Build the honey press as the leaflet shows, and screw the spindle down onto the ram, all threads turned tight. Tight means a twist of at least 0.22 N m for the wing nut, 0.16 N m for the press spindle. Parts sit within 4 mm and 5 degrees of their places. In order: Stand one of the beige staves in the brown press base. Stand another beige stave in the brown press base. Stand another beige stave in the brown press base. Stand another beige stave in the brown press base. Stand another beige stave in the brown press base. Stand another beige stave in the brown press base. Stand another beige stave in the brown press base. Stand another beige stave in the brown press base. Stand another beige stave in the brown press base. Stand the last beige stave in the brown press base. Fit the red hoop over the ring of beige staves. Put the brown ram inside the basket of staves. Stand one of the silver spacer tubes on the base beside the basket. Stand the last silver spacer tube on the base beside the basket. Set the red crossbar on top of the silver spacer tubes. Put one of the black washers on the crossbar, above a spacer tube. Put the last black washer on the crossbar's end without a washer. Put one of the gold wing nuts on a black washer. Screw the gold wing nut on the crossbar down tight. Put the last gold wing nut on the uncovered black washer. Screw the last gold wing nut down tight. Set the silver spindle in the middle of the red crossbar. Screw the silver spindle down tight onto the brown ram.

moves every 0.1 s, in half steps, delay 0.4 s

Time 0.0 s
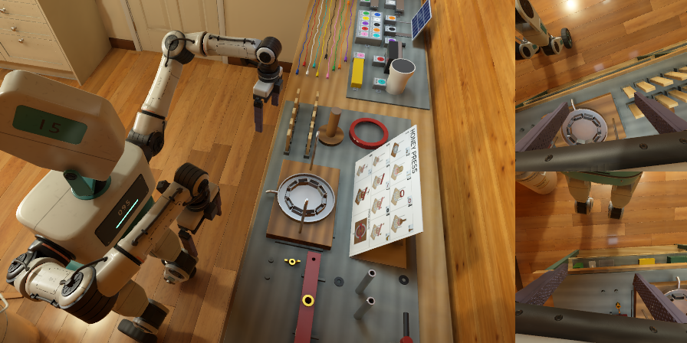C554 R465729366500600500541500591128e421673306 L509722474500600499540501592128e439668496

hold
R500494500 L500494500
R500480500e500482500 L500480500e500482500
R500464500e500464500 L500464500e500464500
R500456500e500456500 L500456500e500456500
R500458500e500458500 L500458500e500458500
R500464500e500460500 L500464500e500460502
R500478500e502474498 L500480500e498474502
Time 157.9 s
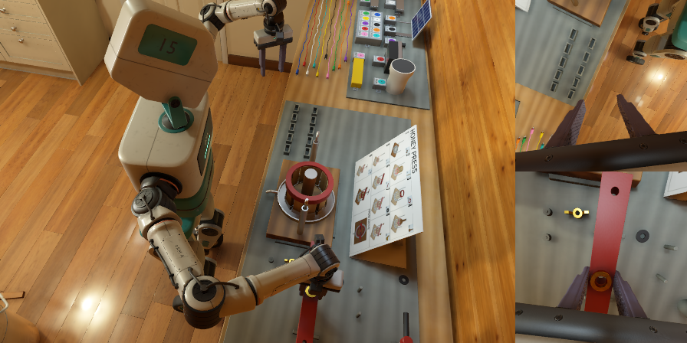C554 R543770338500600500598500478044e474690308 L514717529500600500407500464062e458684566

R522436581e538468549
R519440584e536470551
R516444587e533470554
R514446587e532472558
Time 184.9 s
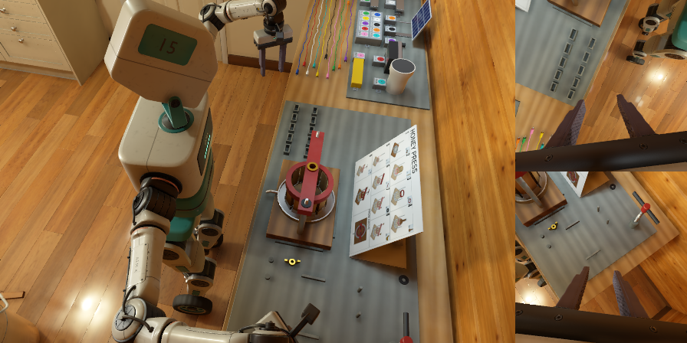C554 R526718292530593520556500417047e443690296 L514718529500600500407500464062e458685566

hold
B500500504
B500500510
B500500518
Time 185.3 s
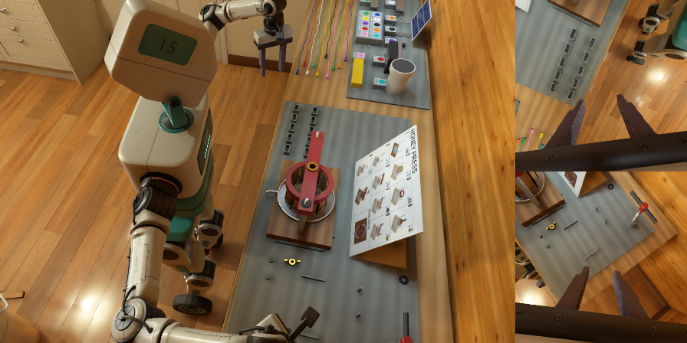C554 R526718291530593520556500417047e443690296 L514718529500600500407500464062e458684566

B500500525
R500500502 B500500532
L498500502 B500500538
R500500502 B500500544
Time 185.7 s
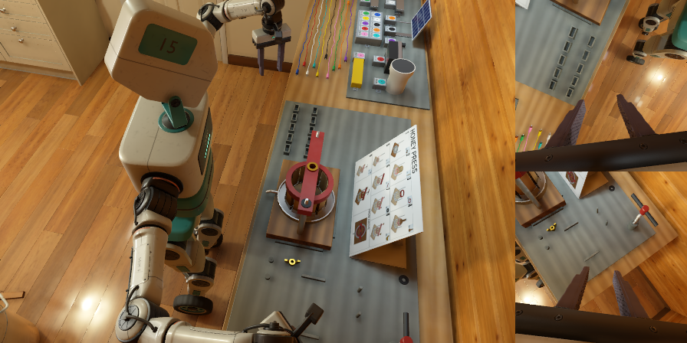C554 R529718293529593520558500418047e444690297 L512718531500600500407500462062e456684566

B500500550
B500500556
R502500502 B500500561
B500500566
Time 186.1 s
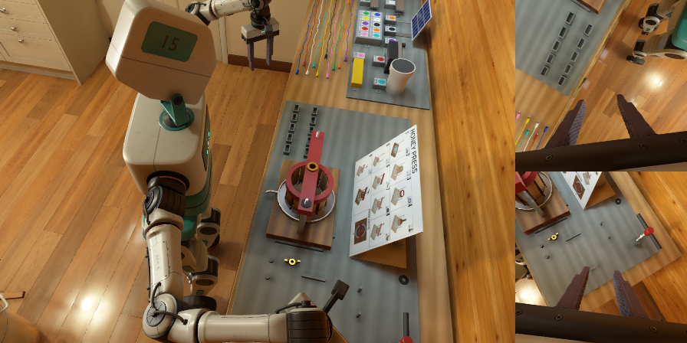C554 R544718305527593523566500425047e457690299 L501718539500600500412500453062e443685569

B500500570
L498500500 B500500573
B500500576
B500500579
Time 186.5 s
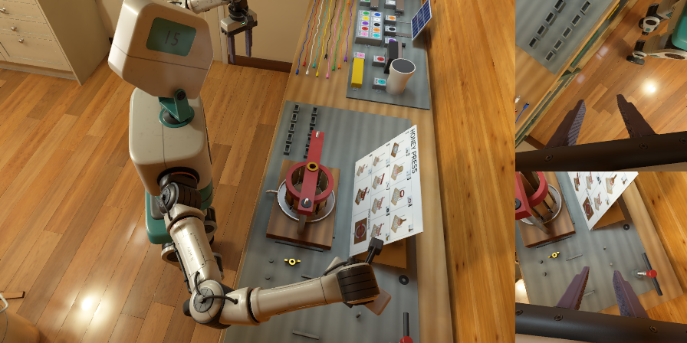C554 R565718329522593528578500438047e480690306 L481718551500600500422500438062e420685570

B500500580
B500500581
B500500582
B500500582
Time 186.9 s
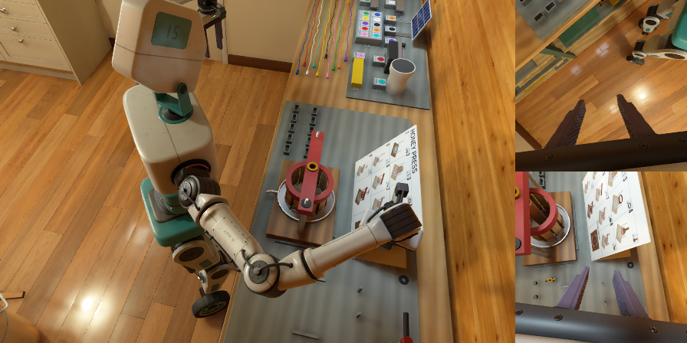C554 R585718364515593532591500458047e507690322 L452718561501600500438500421062e389685565

B500500580
B500500579
B500500577
B500500574
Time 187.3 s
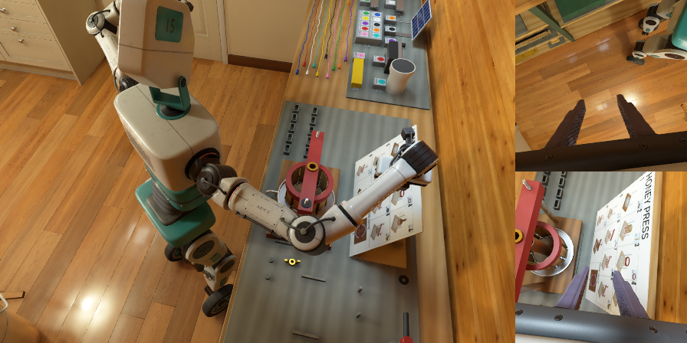C554 R598718406506593535598500482047e533690346 L419718563501600500460500408062e357685552

B500500571
B500500567
B500500563
B500500558
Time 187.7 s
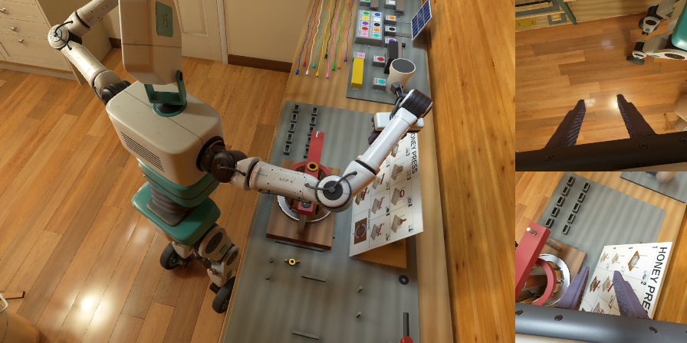C554 R599718448498594535600500506047e551690375 L388718558501600500483500401062e330685531

B500500552
L502500500 B500500546
R502500498 B500500540
B500500534
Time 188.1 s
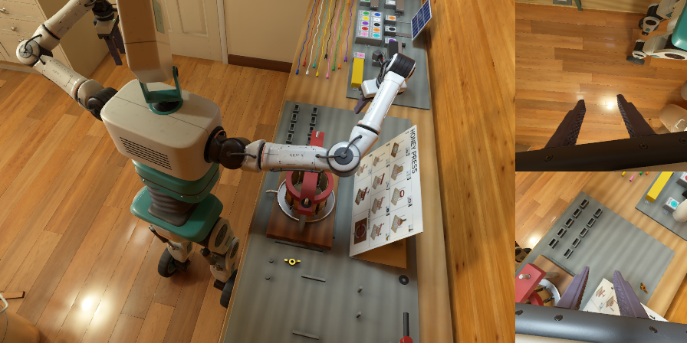C554 R592718484491594534596500526047e560690403 L363718547501600500504500400062e312685509

B500500527
L500500502 B500500520
R502500498 B500500513
L502500502
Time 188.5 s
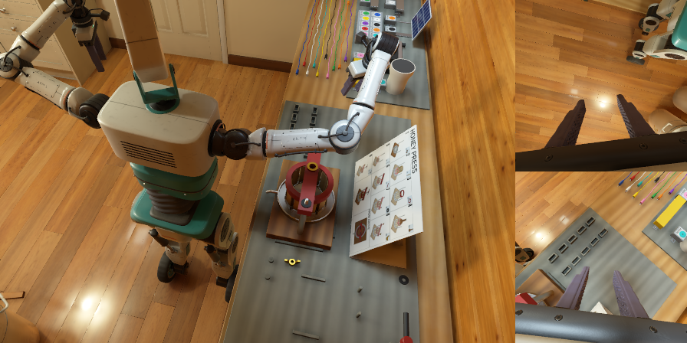C554 R585718504487594533592500538047e563690423 L350718539501600500516500401062e302685491

B494500501
B481500500
B465500500
B453500500
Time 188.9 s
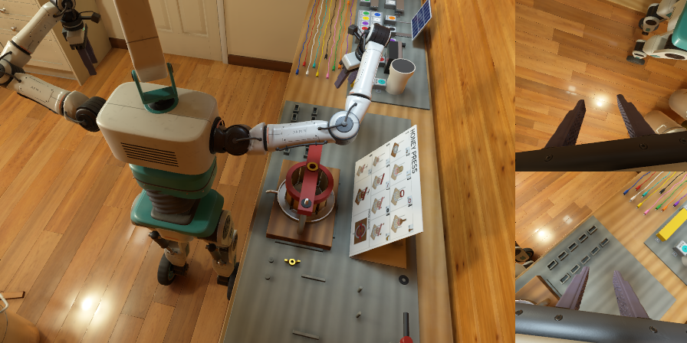C554 R580718514484593532590500544047e564690432 L343718534500600500523500403062e298685483

B446500500
B445500499
L500500500 B448500499
B457500500
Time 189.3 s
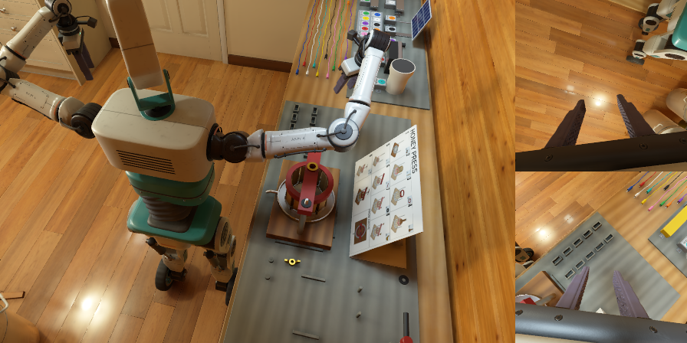C554 R578718504484594532590500544047e562690424 L341718524500600500523500403062e297684476

B469500500
B485500500
B497500496
B502500485
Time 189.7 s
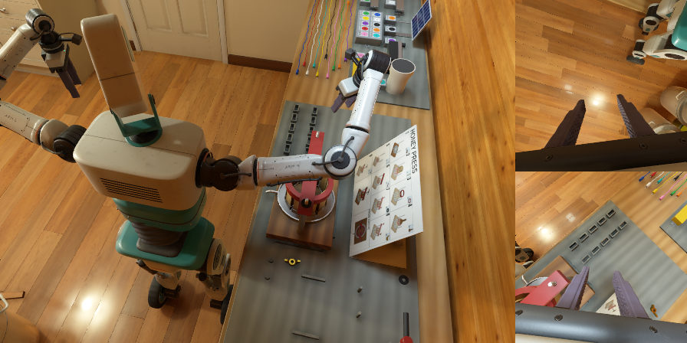C554 R573718480484593532590500544047e557690400 L336717500500600500523500403062e292684452

B501500471
R501500494 L502498498 B500500457
B500500446
R502500498500502500500 L502500502 B500500437
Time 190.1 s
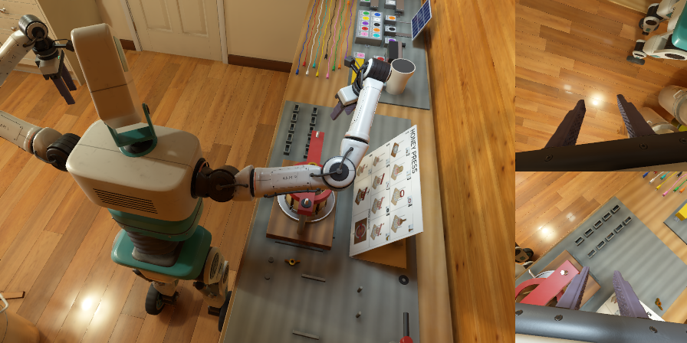C554 R572718473485593532590500543047e555690391 L335718495500600500522500402062e290685444

R502500500 B499500432
B499500430
B500500431
B500500434
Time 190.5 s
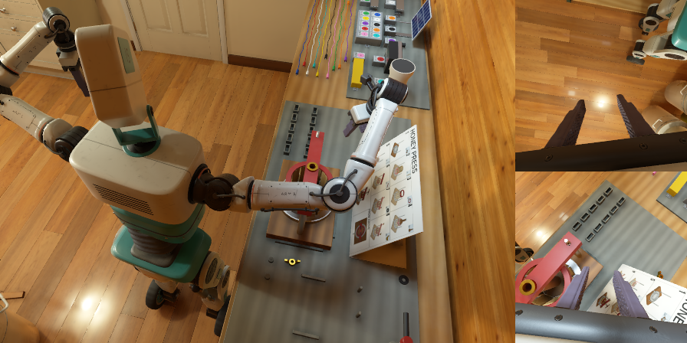C554 R582718450490593534595500530047e554691374 L351717506500600500508500400062e297684460

B500500441
B500500451
B500500463
R500500502 B500500477
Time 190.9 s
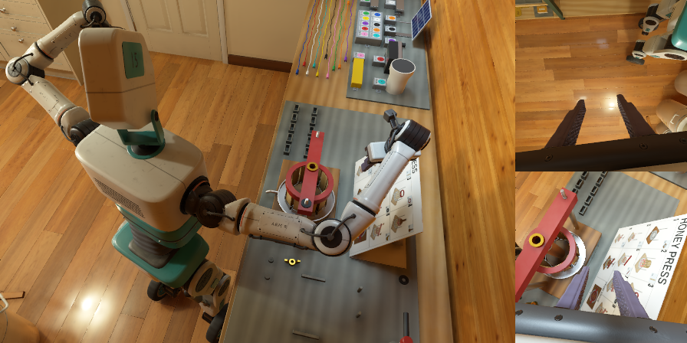C554 R590718413497593536600500508047e546691345 L376717517500600500486500401062e314684484

R501500504 L498500500 B500500491
R499500504 L496500501
hold
R500500500500498500500
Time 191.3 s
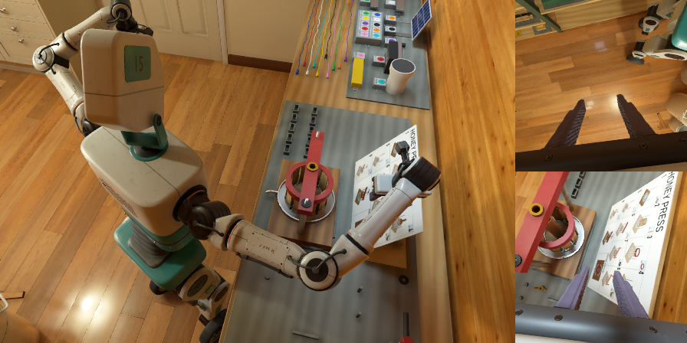C554 R591718388502593536600500494047e537691326 L394717522500600500472500404062e330684499

hold
hold
hold
R501490494500502500500
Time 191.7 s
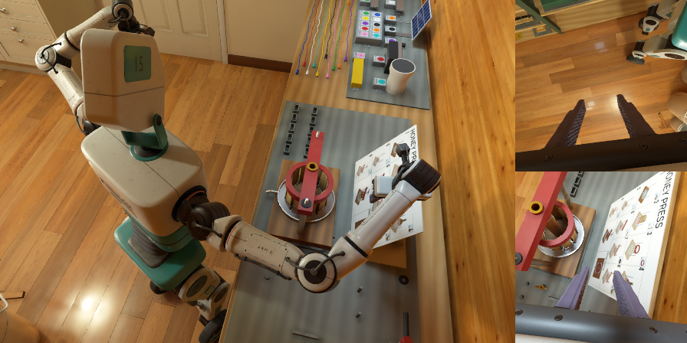C554 R591718388503593536600500493047e536690324 L394718522500600500472500404062e331685500

R503482485502504500500
R510488461504506499500
R518500434504508499500
R527518420504510499500
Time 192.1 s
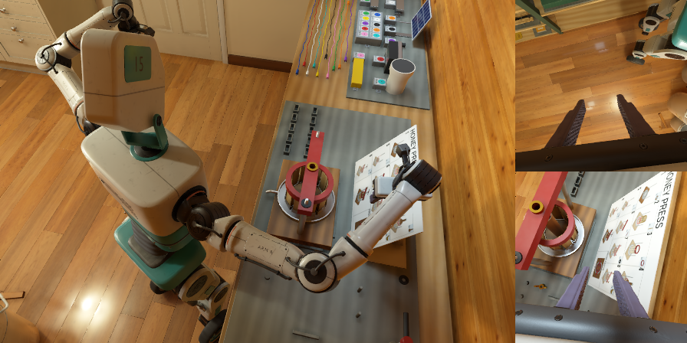C554 R591718388502593536600500494047e536690324 L394717522500600500472500404062e331685500

R534536416504512501500
R540550423506514501500
R542562433506514499500
R544572443503514497500
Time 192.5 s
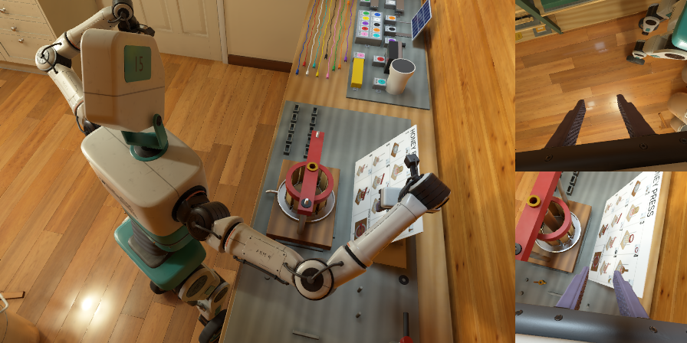C554 R594716377505592538599499489047e535692321 L394717522500600500472500404062e331685500

R547578454503514497500
R548584469505514497500
R547588479505514497500
R547590489505514497500
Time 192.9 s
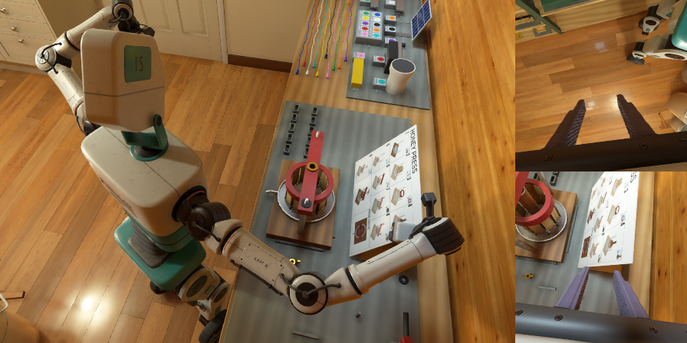C554 R602726362508591541598500480047e532699316 L394717522500600500472500404062e331685500

R547592498505512497500
R543592507505512497500
R540592512505512497500
R529588512
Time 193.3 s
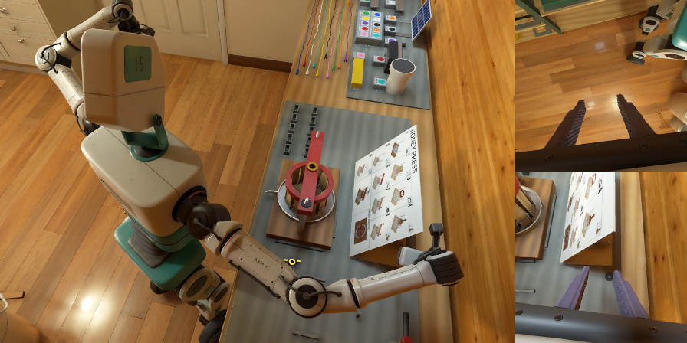C554 R613748354515589544595500468047e531703314 L394717522500600500472500404062e331685500

R519580512500504500500
R510562508500502500500
R503542503
R500530500
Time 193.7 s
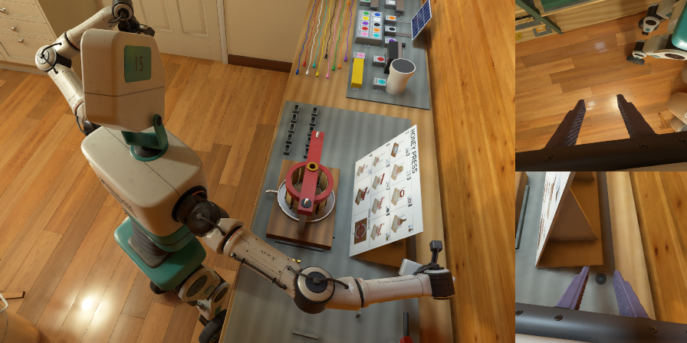C554 R622766355519587546592500461047e534703318 L394717522500600500472500404062e331685500

R500522502
R500512502
hold
hold
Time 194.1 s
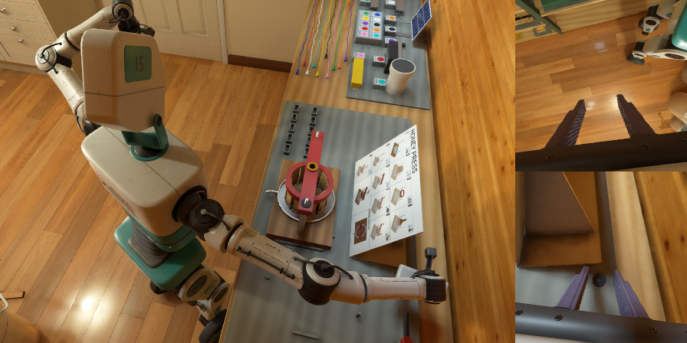C554 R624781357520587546592500460047e537704324 L394717522500600500472500404062e331685500

R500506500
R500514498
R500522498
R498530500
R498526500
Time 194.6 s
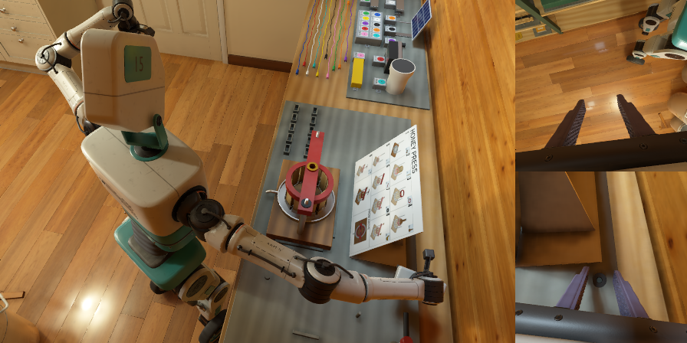C554 R624783357520587546592500460047e538705325 L394717522500600500472500404062e331685500

R500516500
R500508500
hold
hold
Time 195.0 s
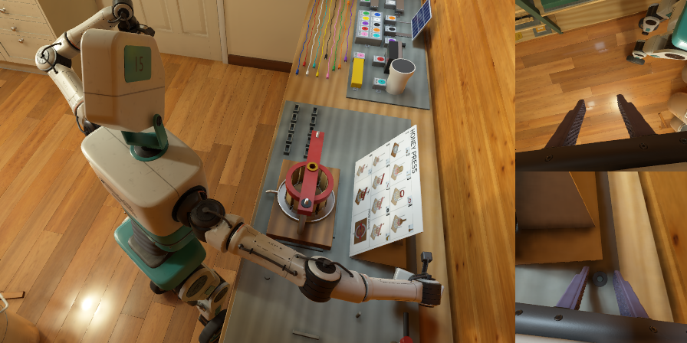C554 R624788357520587546592500460047e539707326 L394717522500600500472500404062e331685500

R500500500500500500460
R500500500500500500460
R500500500500500500460
R500500500500500500463
hold
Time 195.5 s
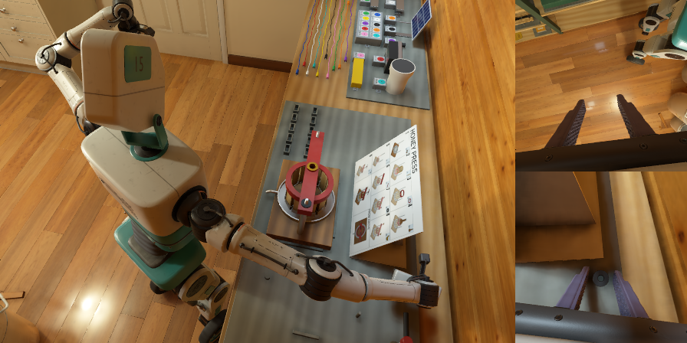C554 R624790357520587546592500460047e539708327 L394717522500600500472500404062e331685500

hold
R500498500
R500486500
R500472500
R500446500
R498422498
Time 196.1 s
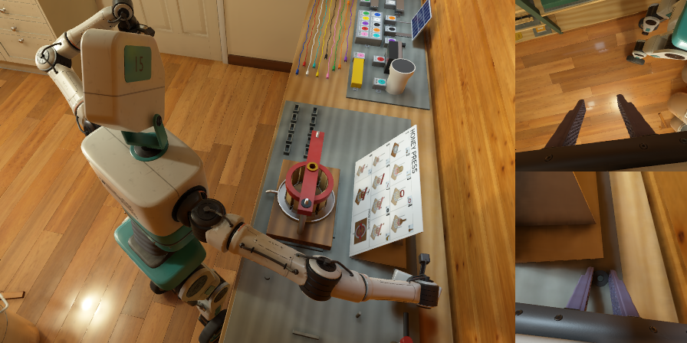C554 R624790357520587546592500460030e539708327 L394717522500600500472500404062e331685500

R491404498
R487396499
R483396498
R475400498
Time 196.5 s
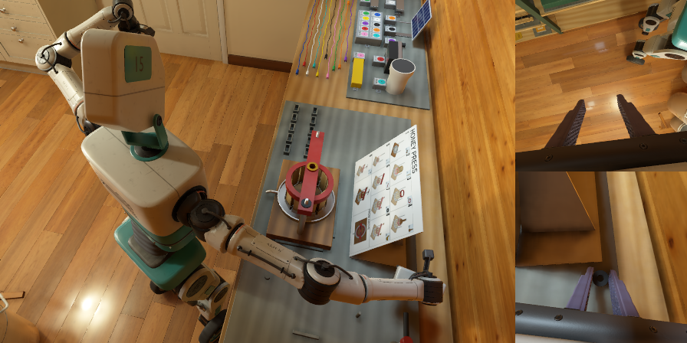C554 R624781356520587545592500460030e538705324 L395717522500600500472500404062e331685500

R467402497
R459404499
R448410504
R437416510
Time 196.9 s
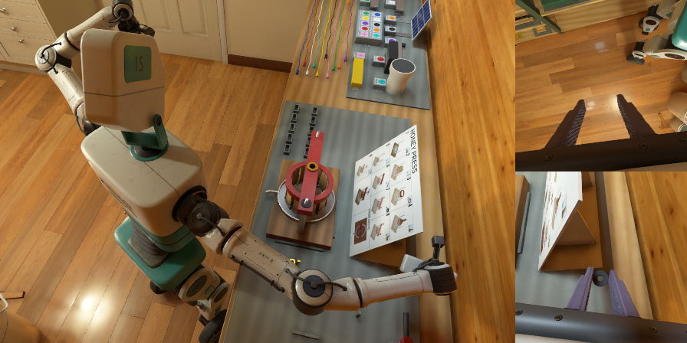C554 R621758356521587546591500460030e533703317 L394718522500600500472500404062e331685500

R428426518e482520484
R420438526e482524486
R417450539e485520487
R415460552500494502500e488516491
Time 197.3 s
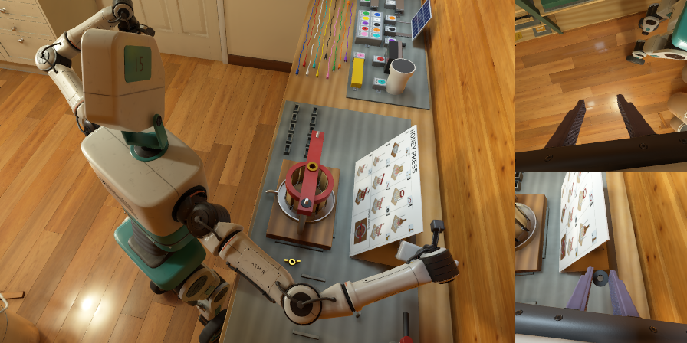C554 R611737356521587545591499459030e528705311 L394717522500600500472500404062e331684500

R416472562500492502500
R418480572501490504500
R424488583501490504500
R432494589500490502500
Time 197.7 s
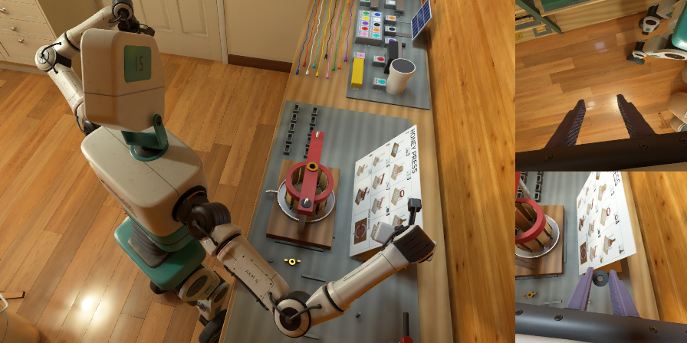C554 R593723362522587545591499459030e524709307 L394717522500600500472500404062e331684500

R440498596500490502500
R444500599502490502500
R451502599500490502500
R458502602500490502500
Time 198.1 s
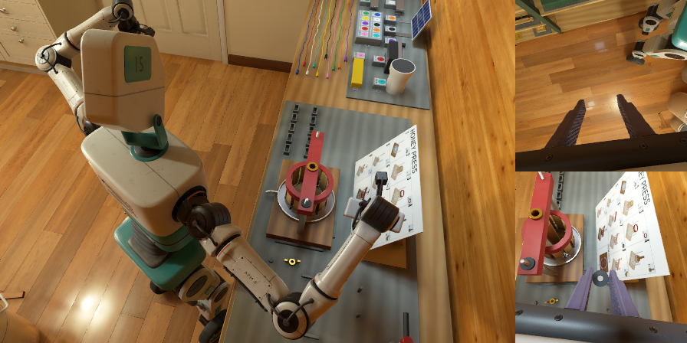C554 R576719378519587546593499464030e523710307 L394717522500600500472500404062e331685500

R462504605502490502500
R468504604502492502500
R472504603502492502500e530450553
R477504606502492500500e530446561
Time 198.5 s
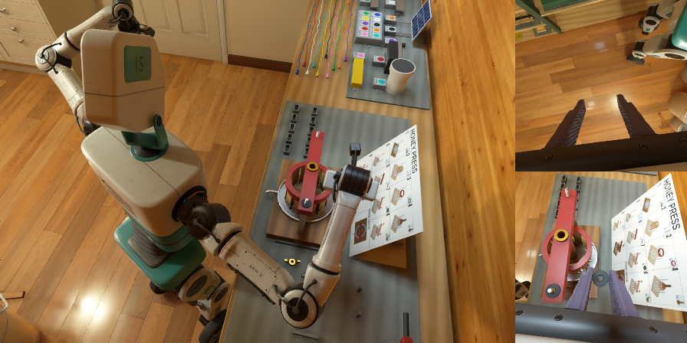C554 R565719399516587547595499470030e528705311 L394717522500600500472500404062e331685500

R481500607502492500500
R485502606500492500500
R489502607502492500500
R491502607502492500500
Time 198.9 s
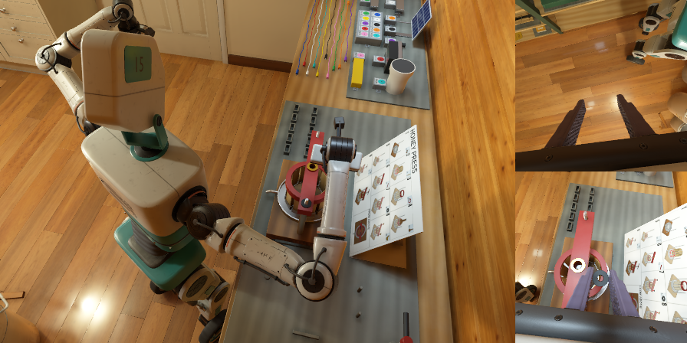C554 R558720422512587548597500476030e535695322 L394717522500600500472500404062e331685500

R496500599502494500500
R498500591502496500500
R500506564e502482553
R502512536
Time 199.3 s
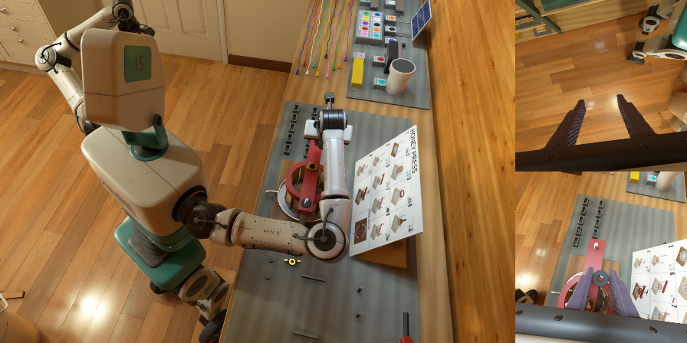C554 R554720446509587548598500482030e541684339 L394718522500600500472500404062e331684500

R503516514
R502520502
hold
R500504500
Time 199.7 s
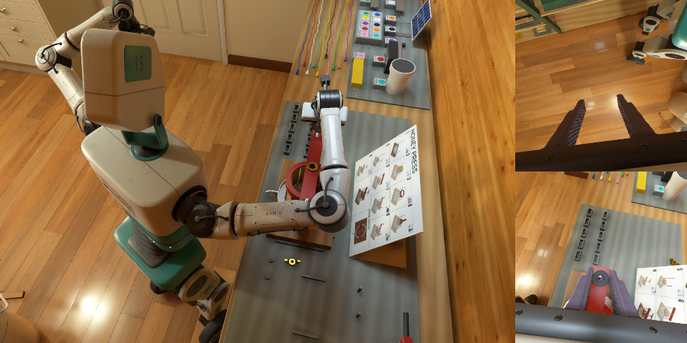C554 R553721462508587548599500485030e543679356 L394718522500600500472500404062e331685500

R500500500
hold
hold
R500504500
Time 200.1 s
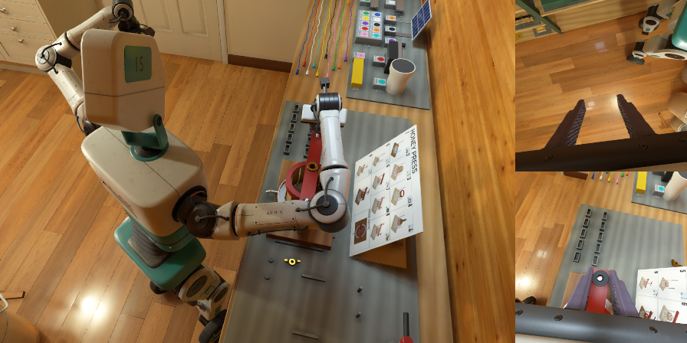C554 R554724464508587549599500485030e544680357 L394717522500600500472500404062e331685500

R500508500
R502514500
R502516500
R500518500
R498520500500500500514
R500520500
